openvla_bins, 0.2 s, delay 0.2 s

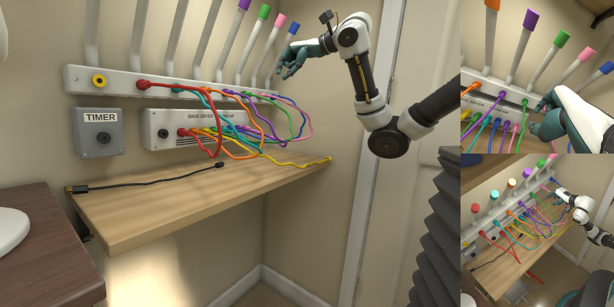R 173 -263 725, -53 72 45, -42 -69 59, 9, tips 15 29 124, 16 64 125, 7 43 74, -10 40 66, -22 39 59. Base. Camera 979, 3 -98 -20

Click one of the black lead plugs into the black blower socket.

129 128 128 125 131 129 25 128 128 128 128 128 128 128 128 128 128 128 128 128 128 128 128 128 128
